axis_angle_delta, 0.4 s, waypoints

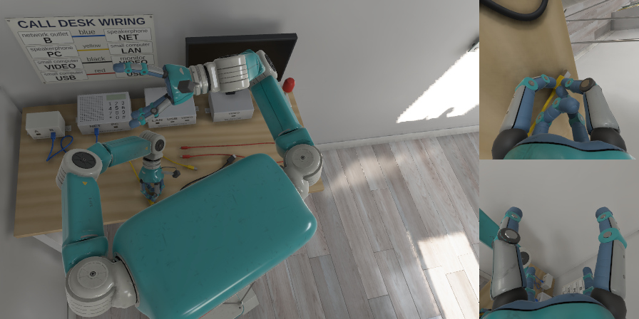R 304 52 630, 27 96 -7, 96 -27 -4, 126, tips 0 -73 123, 72 0 123, 0 72 123, -72 0 123. L 307 58 22, -51 33 -79, -86 -15 49, 0, tips 0 13 123, 15 0 122, 0 17 79, -2 0 121. Base. Camera -116 159 1196, 30 -35 -89, -54 -83 15

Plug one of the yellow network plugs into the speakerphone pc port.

right position: 0.1 0.0 0.0; rotation: 0.25 0.97 -0.06 0.1
left position: -0.3 0.1 -0.4; rotation: -0.12 -0.77 -0.63 14.6; thumb: 0.0 0.0 0.0; index: 0.0 0.0 0.0; middle: 0.0 0.0 0.0; ring: -0.7 0.0 0.0
base: 0.0 0.0 0.0
